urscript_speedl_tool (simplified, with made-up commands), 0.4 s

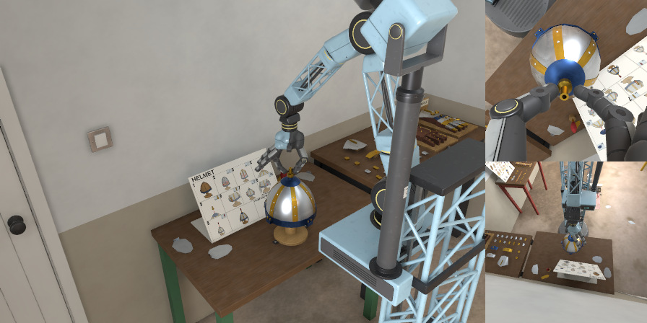R 138 864 1469, 0 100 0, -99 0 17, 22, tips 0 -23 176, 30 125 157, 0 22 178, -30 124 157. Base. Camera 1200, -3 49 87, 100 6 0

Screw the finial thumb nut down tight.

speedl(in_tool([0.000, 0.000, 0.001, 0.00, -0.01, -1.61]), a=5)
rq_move(218)
set_thumb([0.000, 0.000, 0.000])
set_index([0.000, 0.000, 0.000])
set_middle([0.000, 0.000, 0.000])
set_ring([0.000, 0.000, 0.000])
set_base([0.000, 0.000, 0.000])
